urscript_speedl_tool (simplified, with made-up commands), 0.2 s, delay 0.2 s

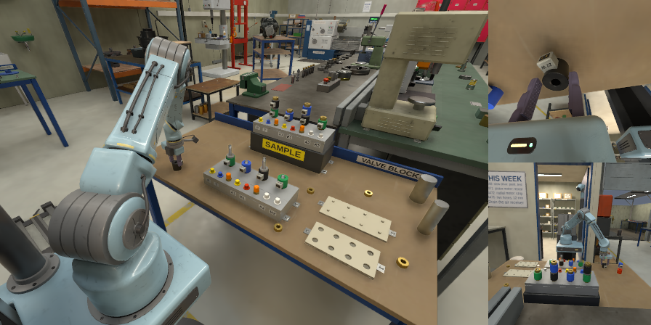R -285 532 806, 0 100 0, 79 0 -61, 46. Base. Camera 572, 0 55 84, 100 0 0

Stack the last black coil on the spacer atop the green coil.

speedl(in_tool([0.002, 0.001, 0.005, 0.00, 0.00, 0.00]), a=5)
rq_move(255)
set_base([0.000, 0.000, 0.00])
